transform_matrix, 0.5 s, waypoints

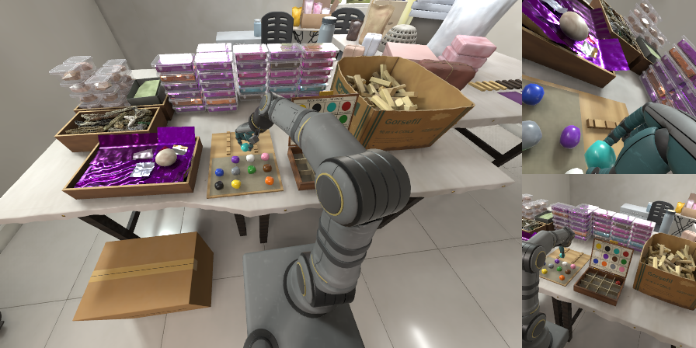R 498 139 89, 1 0 -100, 71 70 0, 15, tips 13 20 104, 13 58 105, 5 37 53. Base. Camera 15 148 525, 62 -9 -78, -14 -99 0
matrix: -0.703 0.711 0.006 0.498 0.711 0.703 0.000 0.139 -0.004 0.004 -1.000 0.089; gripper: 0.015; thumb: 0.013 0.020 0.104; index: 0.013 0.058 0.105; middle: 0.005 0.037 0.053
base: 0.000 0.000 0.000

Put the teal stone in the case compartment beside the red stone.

matrix: -0.703 0.711 -0.004 0.489 0.711 0.703 0.000 -0.075 0.003 -0.003 -1.000 0.088; gripper: 0.000; thumb: 0.014 0.027 0.103; index: 0.014 0.052 0.103; middle: 0.005 0.038 0.053
